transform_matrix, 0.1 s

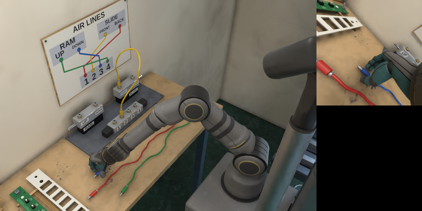R 528 254 864, 0 5 -100, 100 1 0, 28, tips 13 19 104, 18 60 105, 3 60 106. Base. Camera -116 695 1900, 46 -57 -68, -78 -62 0
matrix: -0.011 1.000 0.001 0.528 0.999 0.011 0.052 0.254 0.052 0.002 -0.999 0.864; gripper: 0.028; thumb: 0.013 0.019 0.104; index: 0.018 0.060 0.105; middle: 0.003 0.060 0.106
base: 0.000 0.000 0.000

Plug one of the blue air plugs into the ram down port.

matrix: -0.011 1.000 0.002 0.528 0.999 0.011 0.052 0.254 0.052 0.003 -0.999 0.862; middle: 0.004 0.060 0.105
